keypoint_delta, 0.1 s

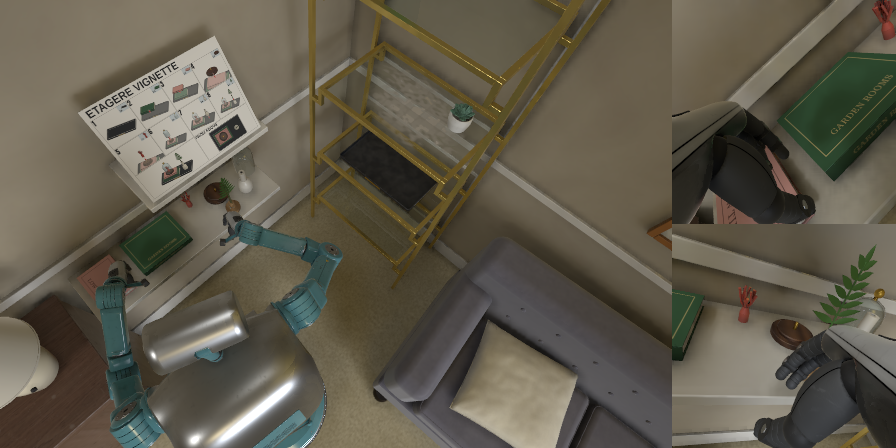R -338 1307 611, -39 92 -4, -28 -8 96, 46, tips 15 17 124, 21 78 125, 4 78 125. L -642 1292 421, 3 99 15, 58 11 -81, 30, tips 15 -15 125, 15 -78 125, 6 -44 75. Base. Camera 2169, 5 89 44, 100 -5 0

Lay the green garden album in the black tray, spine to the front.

R456498505520505492505506496t500500500i500500500m500500500 L486501513503500505505502496t500500500i500500500m500500500 B500500500
